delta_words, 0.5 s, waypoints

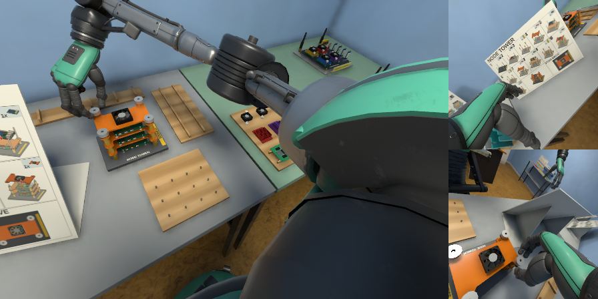R -275 360 391, -1 100 -2, -45 -3 -89, 27, tips 15 26 124, 24 67 125, 6 68 125, -10 40 61, -22 40 56. L -494 270 -116, 0 100 0, 29 0 -96, 96, tips 15 12 123, 21 -106 124, 4 -106 125, -13 -107 122, -28 -104 102. Base. Head -46 46. Camera 483, 7 78 62, 100 -9 0

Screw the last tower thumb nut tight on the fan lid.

R down 4 ccw 22 open 1t499500500i500501500m500500500r500500504l500500504 L right 0 tipaway 0 B500500500
